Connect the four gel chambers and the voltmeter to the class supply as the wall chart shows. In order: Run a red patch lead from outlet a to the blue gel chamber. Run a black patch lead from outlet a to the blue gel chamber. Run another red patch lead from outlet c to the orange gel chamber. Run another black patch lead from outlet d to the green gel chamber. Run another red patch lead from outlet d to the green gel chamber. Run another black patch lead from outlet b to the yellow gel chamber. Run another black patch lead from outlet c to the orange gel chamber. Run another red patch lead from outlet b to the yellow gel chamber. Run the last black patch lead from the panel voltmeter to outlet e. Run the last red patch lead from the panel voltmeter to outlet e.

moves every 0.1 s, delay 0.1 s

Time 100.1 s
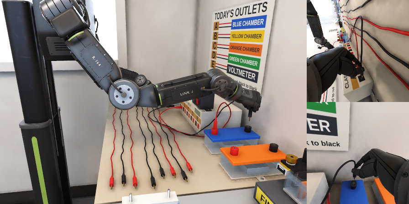C518 R588566435533579551593480470000t517534604i514549605m505537557r492535551l482534546e477546411 L519594529580559508490499600000t516469604i515452605m506463556r492465550l482466545e417544574

R498510499 L507498502500507499500e514494505
R498507499 L506498501
R498506500 L505499501
R499506500 L505499501
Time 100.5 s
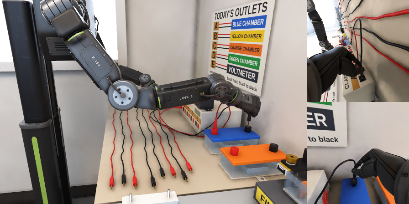C518 R587570434533577554593482469000t517534604i514549605m505537557r492535551l482534546e476547410 L521594530582558500501499600000t516469604i515452605m506463556r492466550l482466545e422541577

R499506500 L505499501
L504499500
hold
hold
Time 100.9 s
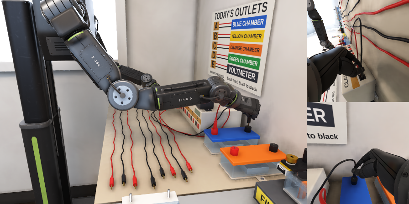C518 R587572434533577554593482469000t517534604i514549605m505537557r492535551l482534546e476547410 L523594531582558500501499600000t516469604i515452605m506463556r492465550l482466545e423542576

hold
hold
R499501500t496499500i499499500m500500506r500499505l500499504 L501500500t497501500i499501499m499501506r500501506l500501505
R499503500t497504499i500495498m500500504r500499504l500499503 L502500500t497496499i500505498m500501505r500501504l500501504
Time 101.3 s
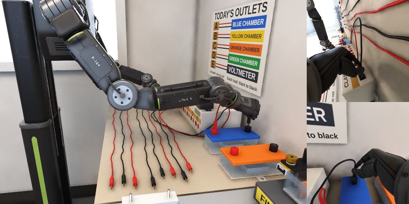C518 R587572434533577554593482469000t517534604i514549605m505537557r492535551l482534546e476547410 L524594531582558500501499600000t516469604i515452605m506463556r492465550l482466545e423542576

R499504500500500501500t498505498i501493497m501500500r499500500l500500501 L504499501t497494499i500507498m500500501r500500501l500500501
R499505500t499506498i501493498m500500497r500500498l501500498 L505499501t498494498m500500497r500500498l500500498
R500508499t499508497i501492497r500500498 L508499501t499493497i501509497r500500498
R500512499t499509497i501490497m500500497r500500498l501501498 L512500501t499491497i502510496m500500497r500500498l501500498
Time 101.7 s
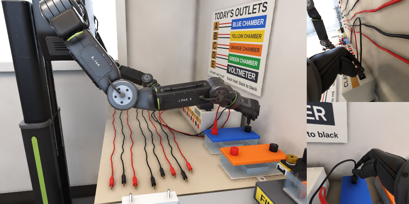C518 R587573434532578554593483469000t515533604i514549605m506537559r491534552l482533547e476547411 L524594531582558500501499600000t515469604i514452605m505463559r492466553l482467547e424542576

R500514499t500511496i502488496r500500498l500500498 L514500502t499490496i502512495r500500498
R500514500t500512495i502487495m500500497r500500498l500500498 L513500501t499488496i502513495m500500497r500500498l501499498
R499514500t499513495i503485494r500500498l500500498 L514499502t498487495i502515494r500500498
R500515501i503484494m500500498r500500498 L515499502m500500498r500499498l500500498
